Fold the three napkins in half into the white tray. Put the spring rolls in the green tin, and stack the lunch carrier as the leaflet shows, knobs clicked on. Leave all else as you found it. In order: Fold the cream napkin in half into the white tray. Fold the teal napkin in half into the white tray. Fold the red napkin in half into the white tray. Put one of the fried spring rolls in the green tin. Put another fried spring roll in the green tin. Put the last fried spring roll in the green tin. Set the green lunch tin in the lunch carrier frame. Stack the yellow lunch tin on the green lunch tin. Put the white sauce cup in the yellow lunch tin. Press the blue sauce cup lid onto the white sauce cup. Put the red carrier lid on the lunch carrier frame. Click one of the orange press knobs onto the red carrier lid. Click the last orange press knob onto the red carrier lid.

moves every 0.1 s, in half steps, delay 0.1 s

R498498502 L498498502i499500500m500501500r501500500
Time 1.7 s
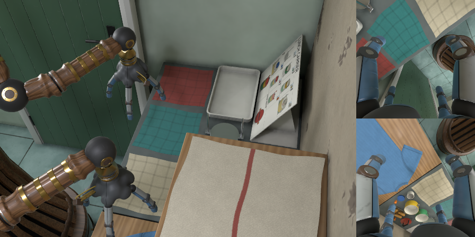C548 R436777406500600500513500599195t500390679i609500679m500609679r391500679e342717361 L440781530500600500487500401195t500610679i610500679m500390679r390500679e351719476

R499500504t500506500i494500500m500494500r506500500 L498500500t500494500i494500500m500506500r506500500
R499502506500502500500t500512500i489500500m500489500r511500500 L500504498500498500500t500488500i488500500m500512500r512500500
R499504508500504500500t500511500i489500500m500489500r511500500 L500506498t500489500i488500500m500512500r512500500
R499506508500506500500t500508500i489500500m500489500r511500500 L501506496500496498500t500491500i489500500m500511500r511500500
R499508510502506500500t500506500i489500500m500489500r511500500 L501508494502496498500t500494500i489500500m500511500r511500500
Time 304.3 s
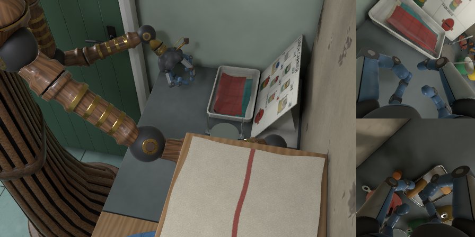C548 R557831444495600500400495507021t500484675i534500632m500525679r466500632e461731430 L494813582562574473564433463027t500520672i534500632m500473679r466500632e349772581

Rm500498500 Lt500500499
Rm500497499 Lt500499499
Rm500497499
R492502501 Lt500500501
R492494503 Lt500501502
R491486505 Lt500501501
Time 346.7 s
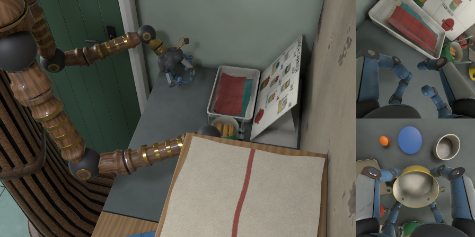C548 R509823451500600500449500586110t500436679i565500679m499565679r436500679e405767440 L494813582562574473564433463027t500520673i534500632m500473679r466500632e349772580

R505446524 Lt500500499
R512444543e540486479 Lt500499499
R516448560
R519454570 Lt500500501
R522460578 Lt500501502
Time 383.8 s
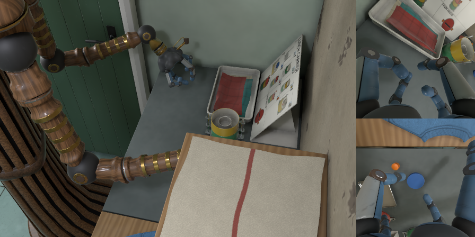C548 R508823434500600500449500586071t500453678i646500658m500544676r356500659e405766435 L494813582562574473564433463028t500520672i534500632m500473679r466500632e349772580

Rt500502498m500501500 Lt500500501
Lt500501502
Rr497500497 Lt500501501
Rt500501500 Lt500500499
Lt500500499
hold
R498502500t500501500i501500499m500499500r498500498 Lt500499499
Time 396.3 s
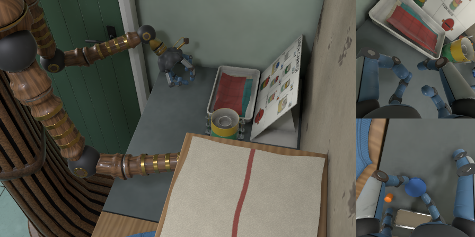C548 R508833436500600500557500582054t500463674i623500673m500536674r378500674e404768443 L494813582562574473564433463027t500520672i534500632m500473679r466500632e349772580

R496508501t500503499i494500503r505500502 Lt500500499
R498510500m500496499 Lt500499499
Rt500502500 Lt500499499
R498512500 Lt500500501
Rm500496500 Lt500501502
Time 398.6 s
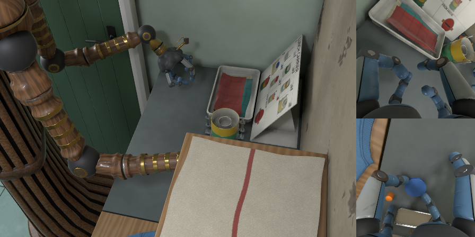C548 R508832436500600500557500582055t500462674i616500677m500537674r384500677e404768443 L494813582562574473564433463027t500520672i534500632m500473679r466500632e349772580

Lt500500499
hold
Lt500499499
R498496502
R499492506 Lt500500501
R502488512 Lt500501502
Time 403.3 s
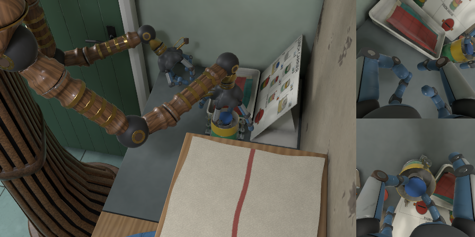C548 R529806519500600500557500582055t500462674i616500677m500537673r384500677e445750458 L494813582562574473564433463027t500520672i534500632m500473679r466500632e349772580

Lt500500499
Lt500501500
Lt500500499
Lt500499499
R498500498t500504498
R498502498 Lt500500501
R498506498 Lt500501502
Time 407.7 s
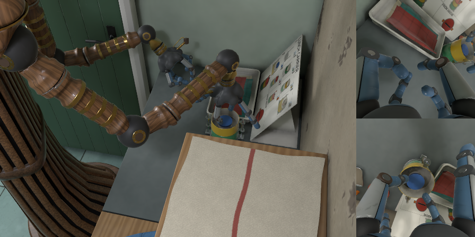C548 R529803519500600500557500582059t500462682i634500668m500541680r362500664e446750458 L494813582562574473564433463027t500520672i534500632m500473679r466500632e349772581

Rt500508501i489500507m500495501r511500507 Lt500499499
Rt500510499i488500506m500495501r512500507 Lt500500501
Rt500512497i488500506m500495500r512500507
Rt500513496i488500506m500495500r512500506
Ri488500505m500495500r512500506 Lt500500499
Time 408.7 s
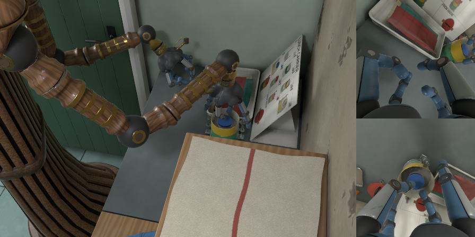C548 R529803519500600500557500582022t500486679i590500689m500527682r397500683e446750458 L494813582562574473564433463027t500520671i534500632m500473679r466500632e349772580

R493514491507500495500i487500502m500492498r513500503e482510486 Lt500501502
R496514497i487500502m500492497r513500503e497500492 Lt500501501
R498512500i487500501r513500502
R498510500i487499501r513500502
R500508500i487499500r513500501 Lt500500499
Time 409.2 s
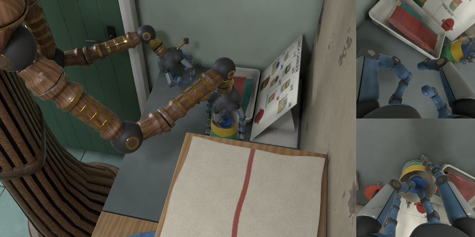C548 R528807517503600505557494582011t500486679i571501692m500516679r417500688e441753455 L494813582562574473564433463027t500520672i534500632m500473679r466500632e349772580

R498508498i487499500r513500501
R498510498t500498501i487499500r513500500 Lt500499499
R500512498t500498500i487498500r513500500 Lt500500501
R500514498t500500498i487498500m501499500r513500499
R500516498t500499499r513500499
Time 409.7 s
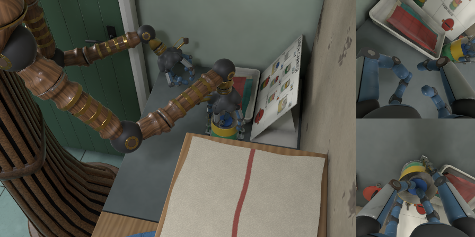C548 R528808517503600506557493582009t500486678i564500692m500515678r434500689e440753455 L494813582562574473564433463027t500520672i534500632m500473679r466500632e349772580

Rt500500498m501500501 Lt500500499
Rt500503497 Lt500501500
R496512499498500500500t500506496 Lt500500499
Rt500506496m499502502 Lt500499499
R496512497t500503498i513500499m499503502r487500500
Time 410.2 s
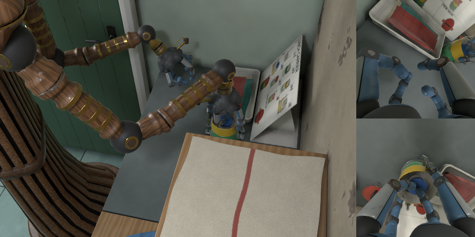C548 R529809518504600506557493582004t500490674i565498692m501513678r436498689e440753455 L494813583562574473564433463028t500520672i534500632m500473679r466500632e349772580

Ri505501499m499505503r487501500 Lt500500501
Rt500500499i505503499m498508504r495502499 Lt500501502
R496512497i505502499m497509505r495501498 Lt500501501
Ri505501499m497510505r495500498
Rt500501498i505499499m496511505r495500498
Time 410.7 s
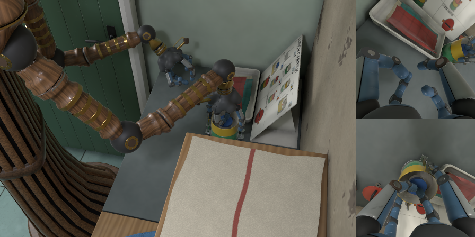C548 R529809517504600506557493582000t500493671i571501691m501512677r428500688e440754455 L494813583562574473564433463027t500520673i534500632m500473679r466500632e349772580

Ri505499499r495500498 Lt500500499
Rt500502498i505499499m496511505r494500498
Ri505500499m496510505r493500498 Lt500499499
Rt500501499i505500499m496509504r492500498 Lt500500501
Ri505500498r491500498
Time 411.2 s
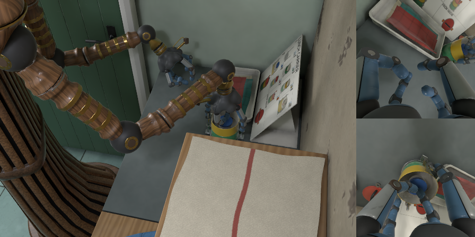C548 R528809517504600506557493582000t500495668i579500690m500513677r418500685e440754455 L494813582562574473564433463027t500520671i534500632m500473679r466500632e349772580

Ri505500498m496507504r491500498
Ri505500498m496505503r493500498 Lt500500499
Rt500500501i505500498m496503503 Lt500501500
R497512496t500499501i505500498m497502502 Lt500500499
R497514496t500499501i505500498m497501502 Lt500499499
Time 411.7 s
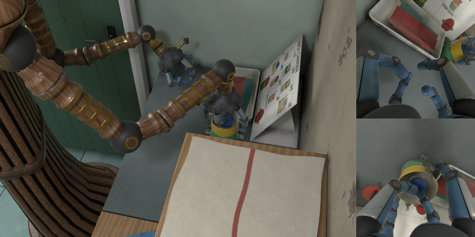C548 R528809518504600506557493582000t500495668i586500687m500513677r407500682e440754455 L494813582562574473564433463027t500520672i534500632m500473679r466500632e349772580

R496516497t500499501i505500498
R496518497i504500498m497502502 Lt500500501
Rt500499502m498503503 Lt500501502
Rt500499502m498504503 Lt500501501
Rt500499502m499505503
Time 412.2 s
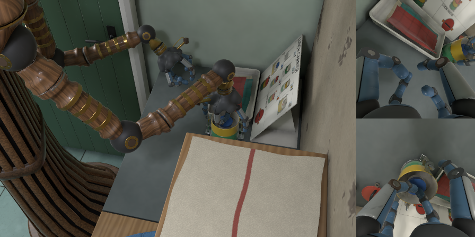C548 R529809518504600506557492582000t500494670i592500684m500511676r407500682e440754455 L494813583562574473564433463027t500520672i534500632m500473679r466500632e349772580

Rm499506504
R493514495t500501498m499507504 Lt500500499
R493504495t500500499
R496490497496500503500t500494506 Lt500499499
R498472500495500505500 Lt500500501
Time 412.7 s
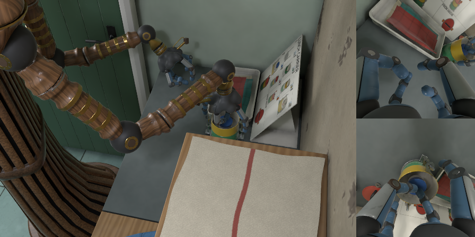C548 R528809517504600506557493582000t500494670i592500684m500512676r407500682e440754455 L494813582562574473564433463027t500520672i534500632m500473679r466500632e349772580

R499454504493500505500t500494506m500503502
R500448500493496505500t500496503i505500497m501500501r499500499
R499454494494492503500t500499501m501498500r497500498 Lt500500499
R498462488496488503500t500499501r497500498 Lt500501500
R496474484498488502500i504500497m500498499r498500498 Lt500500499
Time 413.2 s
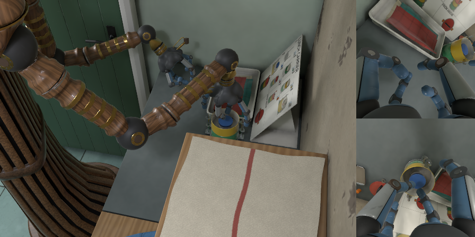C548 R529799517501600500555499584012t500486679i595500682m500517680r406500681e446750456 L494813582562574473564433463027t500520672i534500632m500473679r466500632e349772580

R498488488500492500500i503500498r500500499 Lt500499499
R499496496i502500498r501500499
Ri499500499 Lt500500501
Lt500501502
Rt500499500i498500500m500501500 Lt500501501
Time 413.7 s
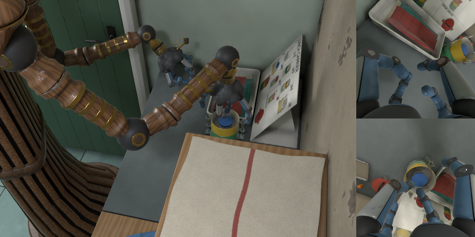C548 R529795515500600500549500587010t500485679i598500679m500515679r405500679e446749455 L494813582562574473564433463026t500519671i534500632m500473679r466500632e349772580

Rt500484505i501500500m500516505r497500500
Rt500459509i506500500m500548509r492500500
Rt500426504i510500500m500572505r488500500 Lt500500499
Rt500428497i510500500m500570498r489500500
Rt500451492m500553491r493500500 Lt500499499
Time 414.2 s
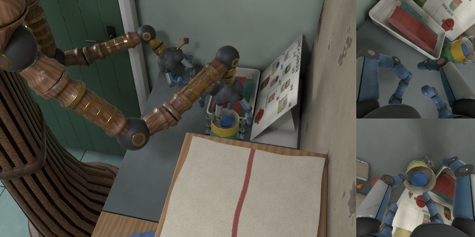C548 R529795515500600500549500587095t500442688i603500679m500557688r397500679e446749455 L494813582562574473564433463027t500520672i534500632m500473679r466500632e349772581

Rt500474492i503500500 Lt500499500
Rm500513495 Lt500501501
Lt500501501
Lt500500499
R498498498t500510500i496500500m500497499r504500500 Lt500500499
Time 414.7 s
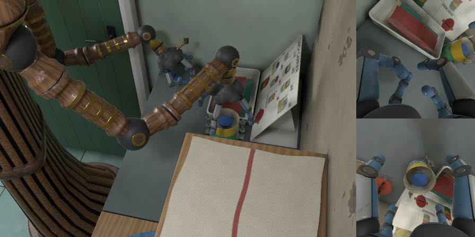C548 R529795515500600500549500587195t500389679i610500679m500609679r390500679e446749455 L494813582562574473564433463027t500520672i534500632m500473679r466500632e349772581

R497498492500498500500t500515501i491500500m500492500r509500500 Lt500500499
R496498484500494500500i489500500m500489500r511500500 Lt500499499
R495500478500490500500t500508500i489500500m500488500r511500500 Lt500499500
R495500474500488500500t500505500i489500500m500489500r511500500 Lt500500501
R494500473500486500500t500504500i489500500m500489500r511500500 Lt500501502
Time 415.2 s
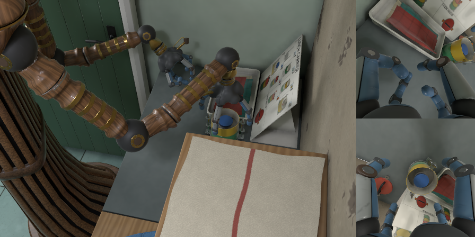C548 R528795512500600500545500589174t500404679i598500679m500597679r402500679e445750453 L494813582562574473564433463026t500519671i534500632m500473679r466500632e349772581

R496500468500484500500t500505500i490500500m500489500r511500500
R498500466500484500500t500506500i489500500m500489500r511500500 Lt500500499
R501500464500482500500t500507500i489500500m500489500r511500500 Lt500500499
R503500461500480500500t500508500i489500500m500489500r511500500
R505502461498480500500t500508500i489500500m500489500r511500500 Lt500499499
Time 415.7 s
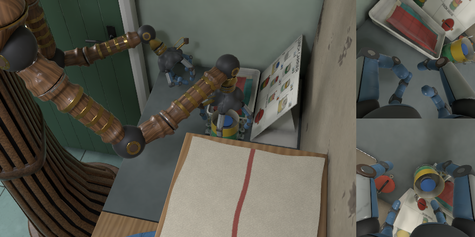C548 R528796503500600500531499595148t500413679i581500679m500580679r419500679e443751448 L494813582562574473564433463027t500520671i534500632m500473679r466500632e349772580

R505502465498478500500t500509500i489500500m500488500r511500500e509492475 Lt500499500
R510502466500476500500t500509500i488500500m500488500r512500500 Lt500500501
R515504464500476500500t500509500i488500500m500488500r512500500 Lt500501502
R521506463500476500500t500509500i488500500m500488500r512500500 Lt500501501
R527508462500474500500t500511500i487500500m500488500r513500500 Lt500500499
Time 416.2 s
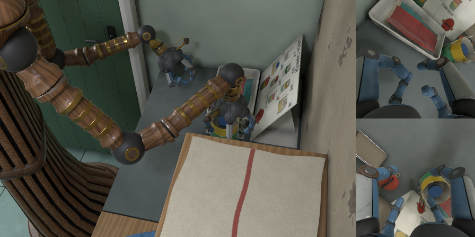C548 R531797493500600500509500600117t500427679i564500679m500563679r436500679e443750441 L494813582562574473564433463027t500520672i534500632m500473679r466500632e349772580

R531510462500472500500t500512500i487500500m500487500r513500500 Lt500501500
R535512463500474500500t500512500i487500500m500487500r513500500 Lt500500499
R540514464500474500500t500513500i487500500m500487500r513500500 Lt500499499
R540516468500476498500t500513499i487500499m500487499r513500499
R539514473500478498500t500514499i487500499m500488499r513500499 Lt500500501
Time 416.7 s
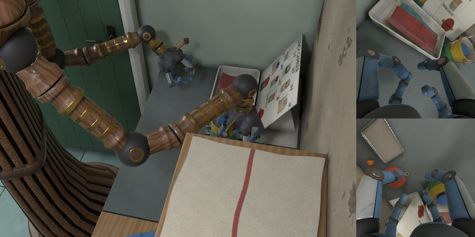C548 R541801482499600500483500599080t500445679i545500679m500544679r456500679e449744436 L494813582562574473564433463027t500520671i534500632m500473679r466500632e349772581

R540514481500480498500t500513500i494500500m500494500r506500500 Lt500501502
R539516487500480498500t500512500i495500500m500495500r505500500 Lt500501501
R539516489500482498500t500502500i498500500m500498500r502500500
R539516489500484498500t500507497i486500495m500486495r514500495 Lt500501500
R537516491500484498500t500503500i499500500m500499500r501500500 Lt500500499
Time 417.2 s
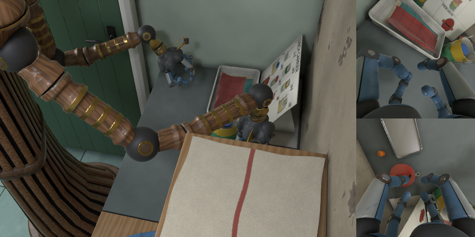C548 R553806477499600500464500593050t500463679i533500679m500533679r467500679e457737436 L494813582562574473564433463027t500520672i534500632m500473679r466500632e349772580

R535518491500486498500
R529520492500490498500t500502501 Lt500499499
R524518495502492498500t500505498i492500497m500493497r507500497
R518518498t500501500i501500500m500501500r499500500 Lt500501501
R514518496t500500501 Lt500500501
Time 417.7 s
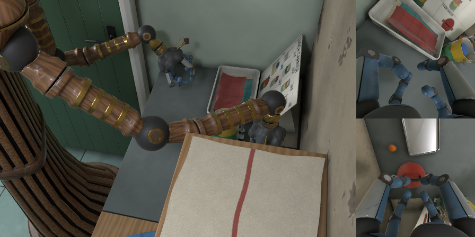C548 R562812474499600500453499588041t500468678i530500678m500529678r471500678e465730440 L494813582562574473564433463027t500520671i534500632m500473679r466500632e349772581

R508520499m500505502 Lt500499499
R504518499 Lt500500499
R502514500 Lt500500499
R502510502 Lt500499499
Lt500499500
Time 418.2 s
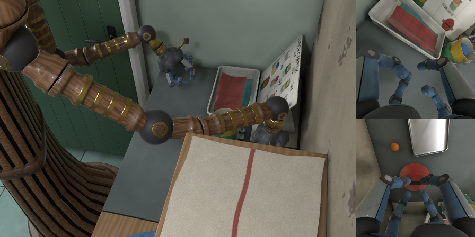C548 R566818474500600501453499588043t500468679i532500678m500531679r469500678e467728444 L494813582562574473564433463027t500520671i534500632m500473679r466500632e349772581

Lt500500501
Lt500501502
R496498501 Lt500501501
Lt500500499
Lt500501500
Lt500500499
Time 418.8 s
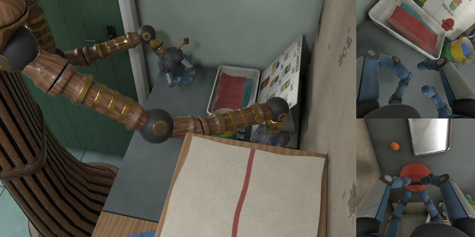C548 R566819474500600501453500588043t500468679i532500678m500531679r469500678e467727444 L494813582562574473564433463027t500520671i534500632m500473679r466500632e349772581

R496496503 Lt500499499
Lt500499499
Lt500500501
R496498501 Lt500501502
Rt500501499
R498502500t500505499i496500500m500495500r504500500 Lt500500499
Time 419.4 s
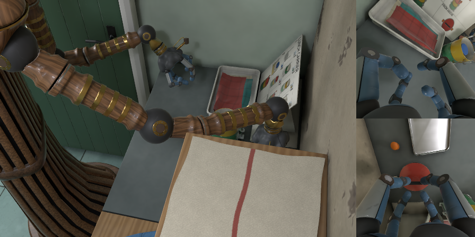C548 R566819474500600500453500588043t500468679i532500678m500531679r469500678e467728444 L494813582562574473564433463027t500520672i534500632m500473679r466500632e349772581

R498508500t500505500 Lt500501500
R498516500i496500500m500496500 Lt500500499
R498522500t500502499i496500498m500495498r504500498 Lt500499499
R498520500t500507497i490500496m500489495r510500496 Lt500499499
R498516500498498498500t500500501i499500501m500500501r500500501 Lt500500501
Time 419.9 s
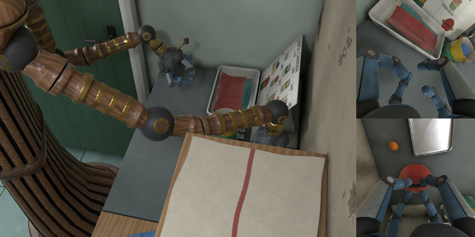C548 R566823474500600501453499588033t500474679i527500678m500526679r473500678e468727446 L494813582562574473564433463027t500520671i534500632m500473679r466500632e349772581

R496510501t500498501m500504502 Lt500501502
Lt500501501
R496498501 Lt500500499
Rm500501500 Lt500501500
Ri499500500m500499500r501500500 Lt500500499
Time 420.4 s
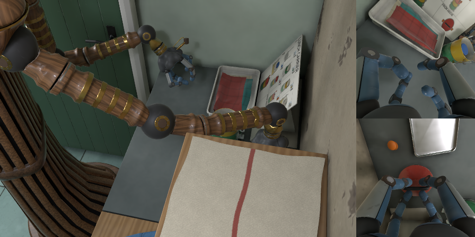C548 R566826474500600500452500588034t500474679i526500679m500527679r473500679e468727448 L494813582562574473564433463027t500520672i534500632m500473679r466500632e349772581

Rt500506500i494500500m500494500r506500500 Lt500499499
Rt500511500i488500500m500488500r512500500
Rt500511501i488500500m500488500r513500500 Lt500500501
Rt500501499i496500498m500496498r504500498 Lt500501502
Rt500504496i492501494m501493494r508499494 Lt500501501
Rt500508493i486502490m502487490r514499489 Lt500500499
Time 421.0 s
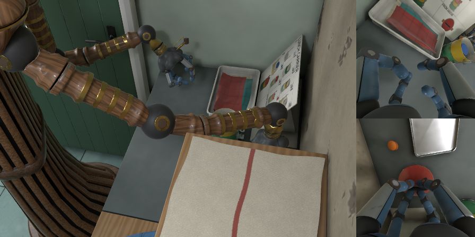C548 R566826474500600500452500588018t500481680i518499680m499519680r481501681e468727448 L494813582562574473564433463027t500520672i534500632m500473679r466500632e349772581

Rt500510493i485502490m502486491r515498490 Lt500501500
Rt500509495i487503492m502488493r513497492 Lt500500499
Rr512495493 Lt500499499
Rr511493494
Ri489505494m503490495 Lt500500501
